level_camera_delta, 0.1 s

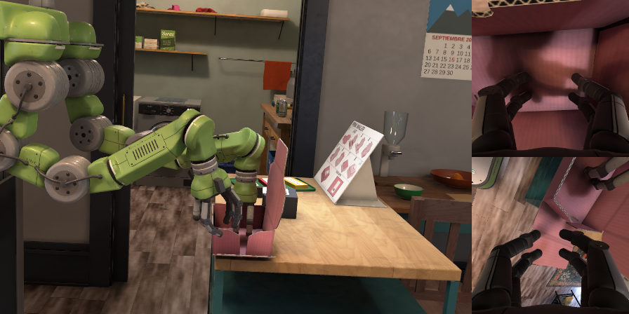R -6 411 1293, 31 94 17, 77 -35 54, 29, tips 18 -23 147, 18 22 146, -18 22 147, -18 -22 147. L 51 497 1512, 1 100 0, 4 0 100, 66, tips 18 41 147, 18 -41 146, -18 -40 146, -18 40 146. Base. Camera 1364, 1 18 98, 100 -6 0

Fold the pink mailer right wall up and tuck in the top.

R525505505493468503501t500500500i500500500m500500500r500500500 L493524501501500504500t500501500i500500500m500486501r500505502 B500500500
